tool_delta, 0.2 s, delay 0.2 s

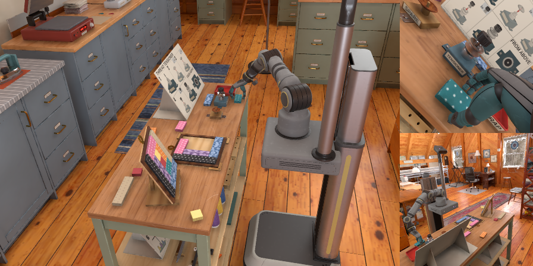R 167 998 1862, 0 100 0, -98 0 18, 48, tips 13 7 105, 18 68 105, 3 67 105. Base. Camera 1796, -3 55 83, 100 5 0

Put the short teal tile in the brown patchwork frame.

R501500500500500500487t500506500i500492500m500492500 B500500500
